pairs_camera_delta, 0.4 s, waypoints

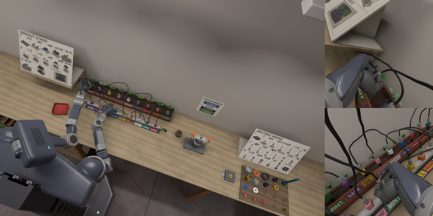R -448 -29 1571, -39 -51 77, 92 -28 27, 1, tips 17 34 106, 18 56 108, 7 45 63, -10 43 55, -22 42 51. L -588 -210 1584, 53 -46 71, 78 59 -20, 1, tips 16 -35 106, 18 -56 109, 6 -45 63, -10 -43 56, -22 -41 51. Base. Camera 1471, 15 -51 -85

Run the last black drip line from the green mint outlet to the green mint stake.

R: position x=-1 y=+3 z=+7 rotation rx=-0.3 ry=-1.1 rz=+0.6 grip=-1 thumb thumb_x=+2 thumb_y=+18 thumb_z=-9 index index_x=+5 index_y=-20 index_z=-15 middle middle_x=+0 middle_y=+0 middle_z=+0 ring ring_x=+0 ring_y=+0 ring_z=+0 little little_x=+1 little_y=+0 little_z=+0 | L: position x=-1 y=+3 z=+7 rotation rx=+4.0 ry=+5.2 rz=-2.9 grip=-1 thumb thumb_x=+4 thumb_y=-20 thumb_z=-12 index index_x=+5 index_y=+21 index_z=-15 middle middle_x=+0 middle_y=+1 middle_z=+1 ring ring_x=-1 ring_y=+0 ring_z=-1 little little_x=+0 little_y=+0 little_z=+0 | base forward=+0 left=+0 turn_left=+0.0
